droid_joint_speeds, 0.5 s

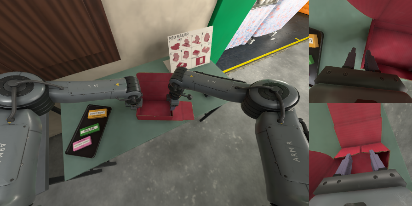R joints 94 17 -114 76 -68 9 60, 557 -119 86, 1 0 -100, -100 0 -1, 54. L joints 100 19 -119 94 -68 -8 -15, 538 130 109, 24 14 -96, 1 -99 -14, 30. Torso joints 421. Base. Head 0 62. Camera 225 0 736, 47 0 -88, 0 -100 0

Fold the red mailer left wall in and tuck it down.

[0.00, 0.01, 0.00, 0.01, 0.00, 0.00, 0.00, 0.42, -0.08, -0.01, -0.03, -0.05, 0.06, -0.06, -0.03, 0.68, 0.000, 0.000, 0.000, 0.000, 0.00, 0.00]
